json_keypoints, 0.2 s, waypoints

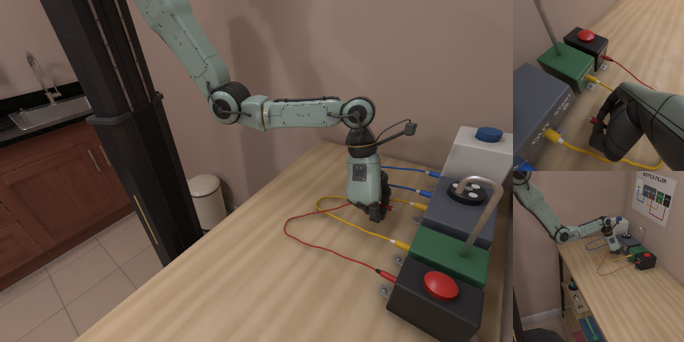R 712 -111 52, 46 29 -84, -25 -87 -43, 0, tips 23 43 128, 25 67 131, 8 54 76, -14 51 67. Base. Camera 580 -653 520, -30 77 -56, 95 30 -9
{"arm": {"points": [657.3, -146.3, 152.8, 714.6, -102.8, 56.2, 709.7, -120.1, 47.5], "thumb": [23.3, 43.1, 128.1], "index": [24.6, 67.2, 130.6], "middle": [8.3, 54.4, 75.7], "ring": [-13.5, 51.3, 67.3]}, "base": [0.0, 0.0, 0.000]}

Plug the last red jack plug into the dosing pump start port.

{"arm": {"points": [672.1, -145.6, 147.0, 735.0, -108.1, 51.4, 727.7, -124.4, 42.3], "thumb": [27.0, 62.3, 117.1], "index": [28.6, 49.1, 119.4], "middle": [8.3, 54.5, 75.8], "ring": [-13.5, 51.0, 67.1]}, "base": [0.2, 0.0, -0.001]}
